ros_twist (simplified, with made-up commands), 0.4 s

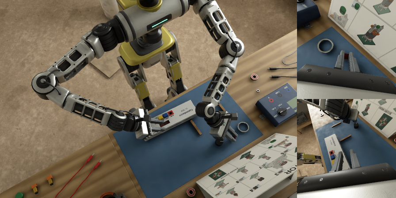R 425 -197 981, 26 72 -64, 94 -34 0, 22. L 602 58 878, 60 38 -71, 54 -84 0, 14. Base. Camera 767 -363 1958, -43 17 -89, 51 86 -9

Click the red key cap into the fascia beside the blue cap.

right_twist: {linear: {x: 0.000, y: 0.000, z: 0.000}, angular: {x: 0.00, y: 0.00, z: 0.00}}
right_gripper: {position: 0.022}
left_twist: {linear: {x: -0.003, y: -0.007, z: 0.053}, angular: {x: 0.01, y: 0.03, z: -0.27}}
left_gripper: {position: 0.000}
cmd_vel: {linear: {x: 0.000, y: 0.000}, angular: {z: 0.000}}
